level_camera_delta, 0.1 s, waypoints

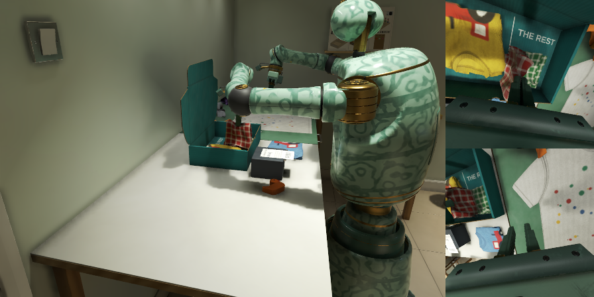R 222 307 1454, -21 95 -21, 21 25 94, 20. L 66 365 1230, -3 98 18, 25 -17 95, 2. Base. Camera 1266, 0 37 93, 100 0 0

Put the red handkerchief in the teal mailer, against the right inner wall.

R500501500501500499500 L505515515497500501498 B500499500
